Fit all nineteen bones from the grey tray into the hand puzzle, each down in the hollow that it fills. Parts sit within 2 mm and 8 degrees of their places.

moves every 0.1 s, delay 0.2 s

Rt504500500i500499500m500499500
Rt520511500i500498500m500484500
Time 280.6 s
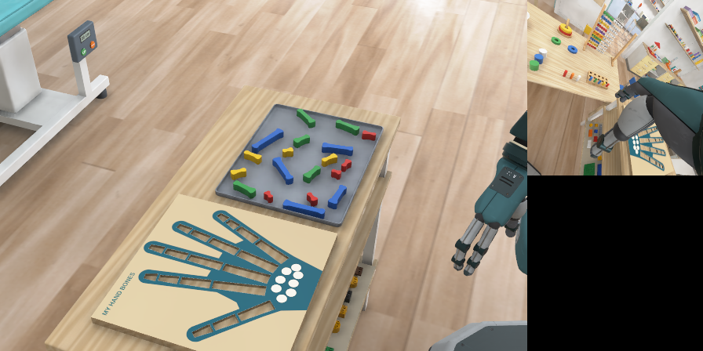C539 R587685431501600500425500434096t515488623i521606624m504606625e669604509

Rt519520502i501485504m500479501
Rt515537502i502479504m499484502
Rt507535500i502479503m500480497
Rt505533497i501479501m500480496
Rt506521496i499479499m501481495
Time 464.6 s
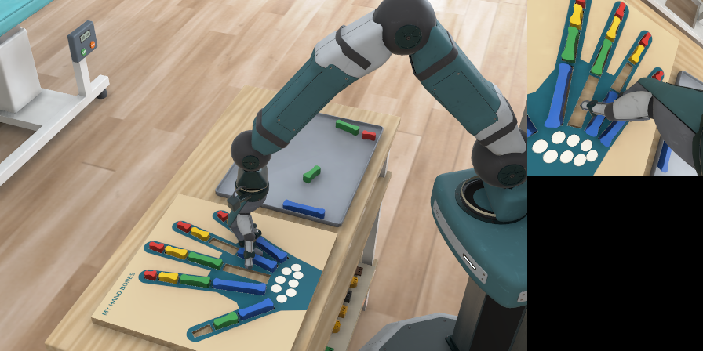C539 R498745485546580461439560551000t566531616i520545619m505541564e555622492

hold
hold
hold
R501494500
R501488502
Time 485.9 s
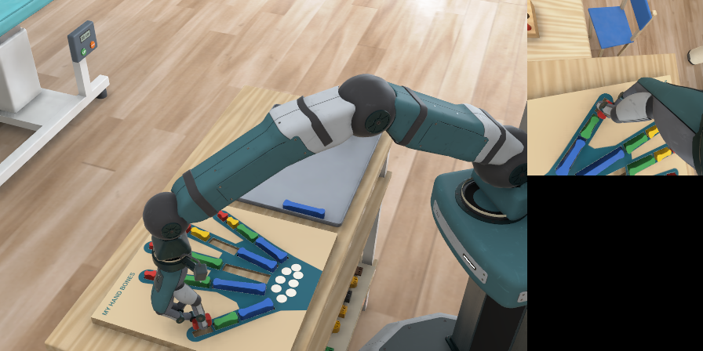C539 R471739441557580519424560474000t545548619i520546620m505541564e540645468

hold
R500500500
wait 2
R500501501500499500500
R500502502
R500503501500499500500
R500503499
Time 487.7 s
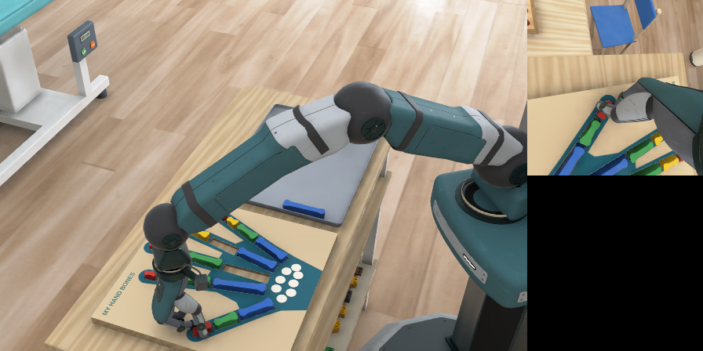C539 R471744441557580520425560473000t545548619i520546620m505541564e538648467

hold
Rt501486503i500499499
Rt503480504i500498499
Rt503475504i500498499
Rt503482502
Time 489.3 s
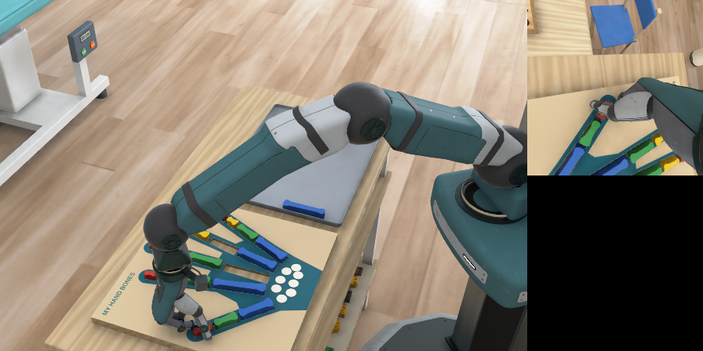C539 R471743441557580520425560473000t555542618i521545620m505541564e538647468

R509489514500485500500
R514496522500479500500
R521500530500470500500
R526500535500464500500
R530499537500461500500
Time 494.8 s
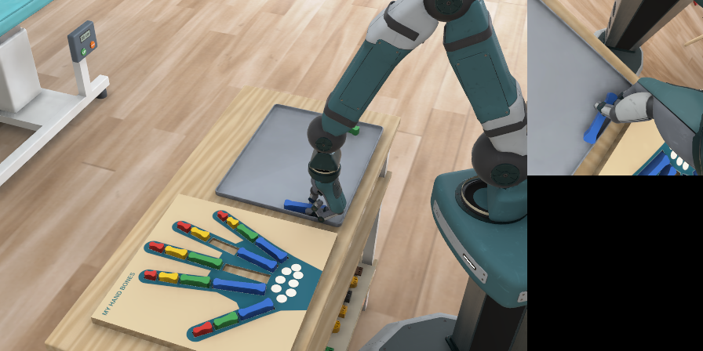C539 R523747516445580523574560469000t548545619i520545620m505541564e573611500

R500482500
R500480500
R500487500
hold
hold
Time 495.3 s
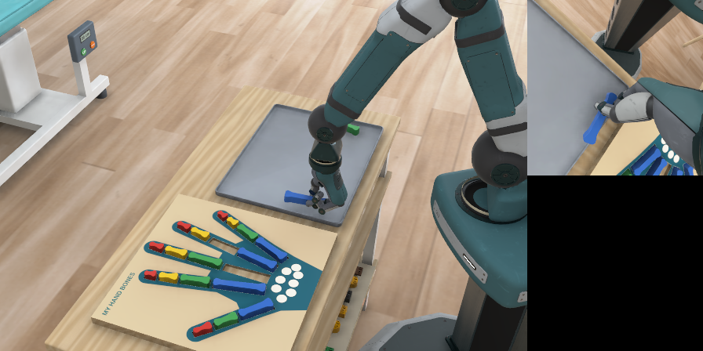C539 R523740516444580523574560469000t548546619i520545620m505541564e579608499

hold
R498494498500503500500
R496489496500507500500
R493492492500514500500
R489498488500520500500
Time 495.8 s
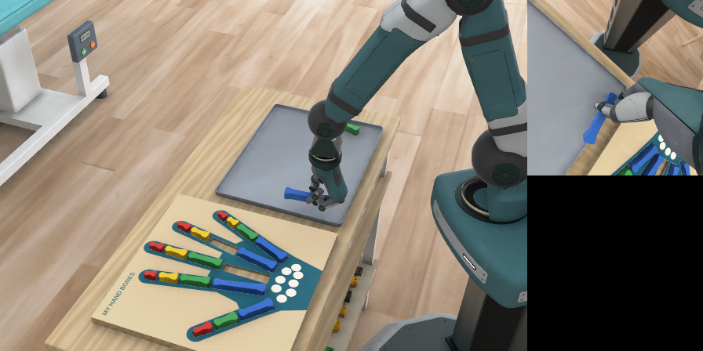C539 R523738516445580524573560468000t548546619i520545620m505541564e581607498

R483500484500527500500
R480500481500533500500
R479501481500536500500
R479501482500536500500
R479500484500536500500
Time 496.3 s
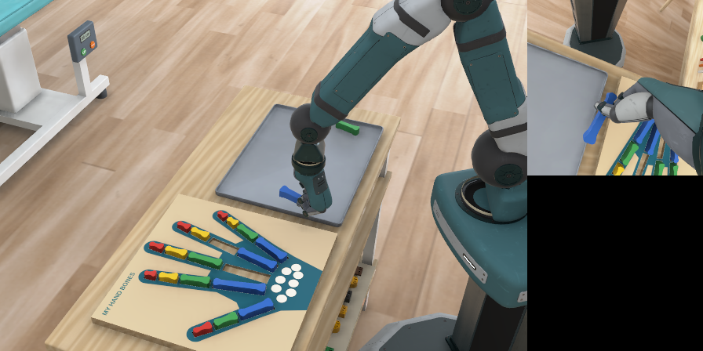C539 R516736510460580545553560440000t548546619i520545620m505541564e576609495

R479500485500537500500
R480500486500536501500
R480500487500536501500
R482500488500536500500
R483500489500536500500
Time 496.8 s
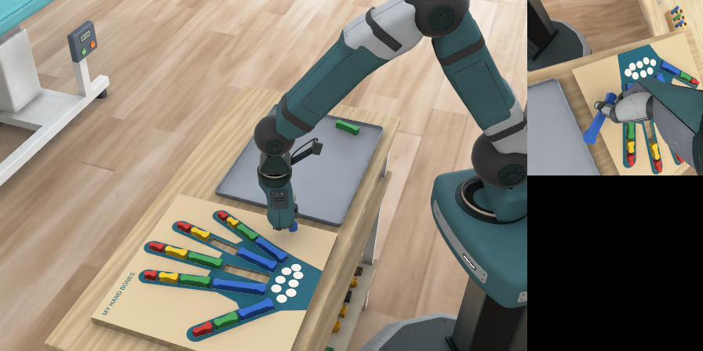C539 R507736501498580560503560420000t548546619i520545620m505541564e566614492

R483500489500537501500
R485500490500536501500
R486501490500536500500
R487501490500536500500
R488501491500536500500
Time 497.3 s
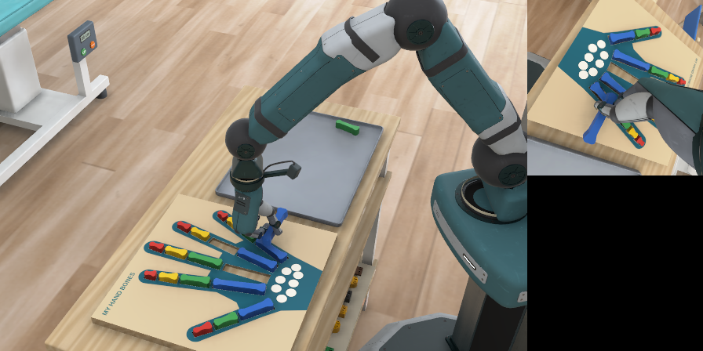C539 R499736494537580548451560437000t548546619i520545620m505541564e558619491

R490501491500537501500
R491501490500537501500
R492501489500536500500
R493501489500536500500
R494501489500535501500
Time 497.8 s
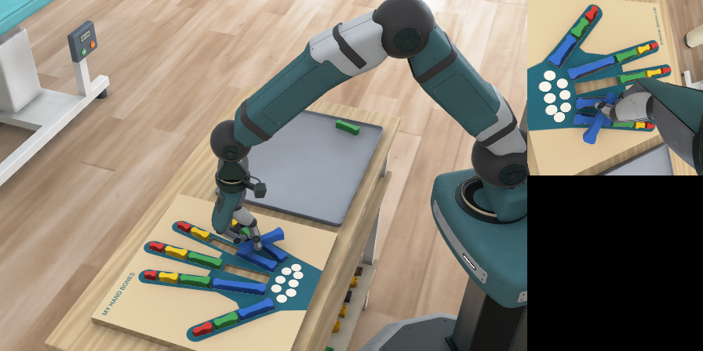C539 R494736487559580513422560483000t548546619i520545620m505541564e554622491

R496501490500530501500
R497501491500524500500
R498501494500516500500
R498501496500509500500
R499501496500507500500
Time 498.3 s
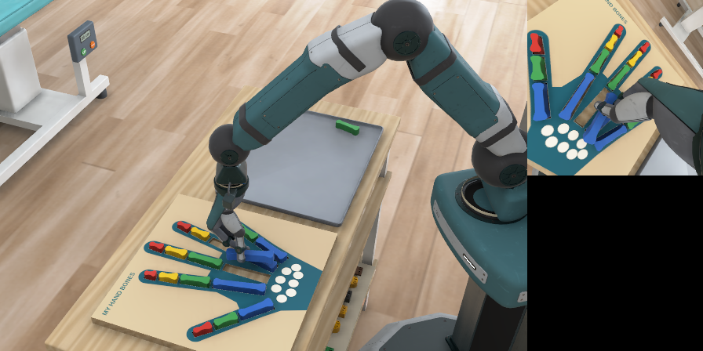C539 R491737480556580478426560530000t548546619i520545620m505541564e554623490

R500502496500506500500
R500503497500504500500
R500503498500502500500
R500502499500501500500
R500502500
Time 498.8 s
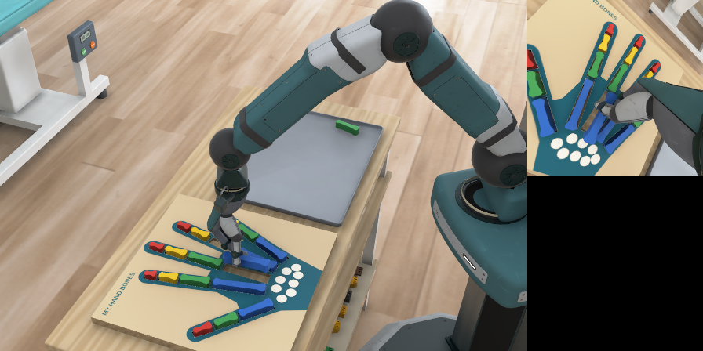C539 R490738478552580470431560540000t548546619i520545620m505541564e554623489

hold
hold
hold
R500500502
R499502503
R499503501
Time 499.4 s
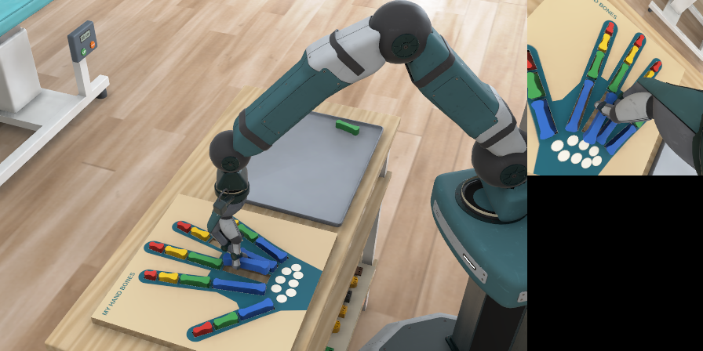C539 R490739477552580470431560540000t548546619i520545620m505541564e553623489

R500503499
R500503498
R500504498
R500504499
R500503500
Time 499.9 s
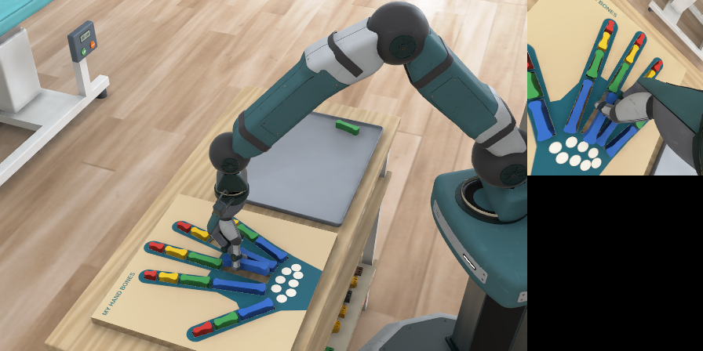C539 R490740478552580470431560540000t548546619i520545620m505541564e552624489

R500504500
R500506500
R500507500
R501506500
R500503500
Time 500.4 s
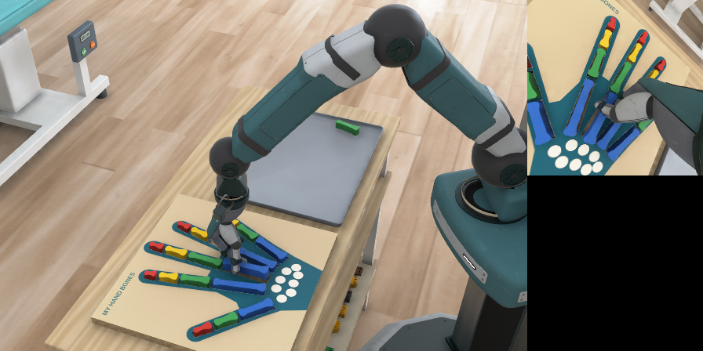C539 R490743477552580470431560540000t548546619i520545620m505541564e551625489

R500501500
hold
hold
Rt505497500i500501500
Rt505496500
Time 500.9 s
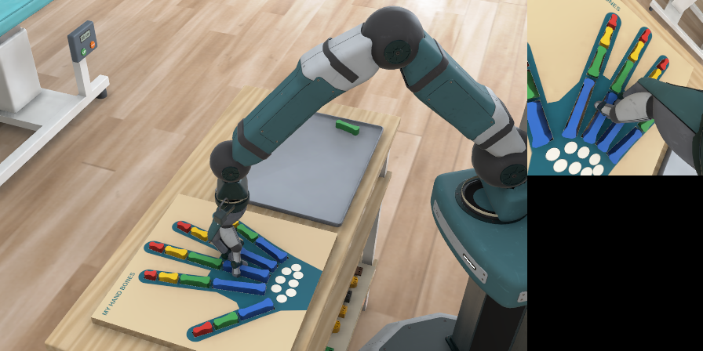C539 R490744477552580470431560540000t548546619i520545620m505541564e550626489

Rt505495500i500502500
Rt504498499
Rt504501498
Rt504503498
Ri500500501
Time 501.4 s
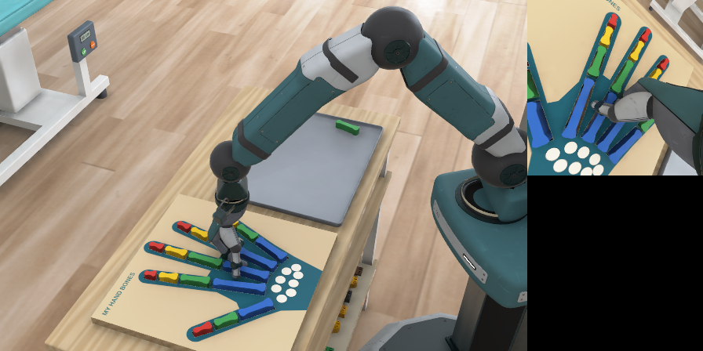C539 R490745477552580470431560540000t554541618i520546619m505541564e550626489

Rt501502499i500499500
Ri500498500
hold
Rt498499501i500499500
Rt499498501i500501500
R500499500
R500494500t500498500
R501489502
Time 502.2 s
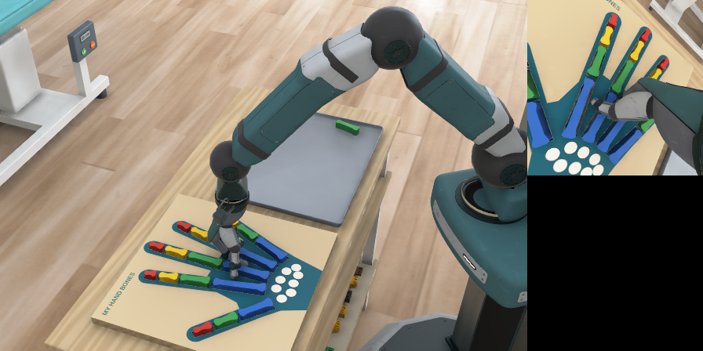C539 R490745477552580470431560540000t556544617i520544620m505541564e550626489

R503484505t500499500
R506482510500501500500
R511488520t500501500
R516496530500501500500
R522500541500502500500
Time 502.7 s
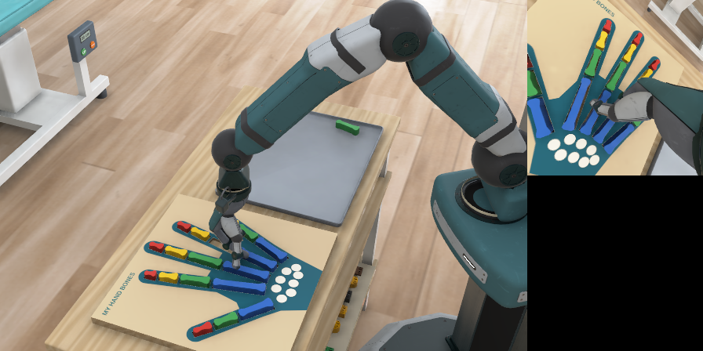C539 R491738480552580469431560541000t556542617i520545620m505541564e554622490

R527500549500503500500t500499500
R529500552500503500500
R529500553500503499500
R529500553500503499500t500501500
R529500553500503500500t500501500
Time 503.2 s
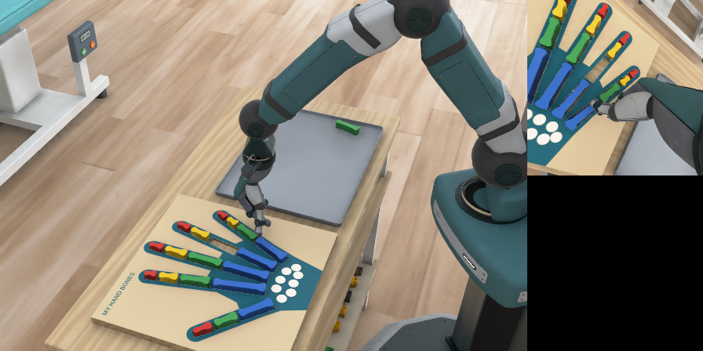C539 R503737503550580467433560544000t556542617i520545620m505541564e562617500

R529500554500503500500
R529500554500503500500
R529500553500502500500t500499500
R529500553500502500500
R529500554500503500500
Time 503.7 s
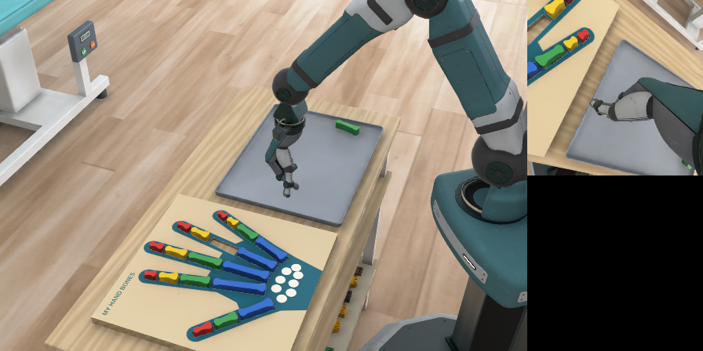C539 R518737532548580464436560548000t556543617i520545620m505541564e570615512

R529500554500503500500
R529500553500502500500t500501500
R529500553500503500500
R529500554500503500500
R529501554500503500500t500499500
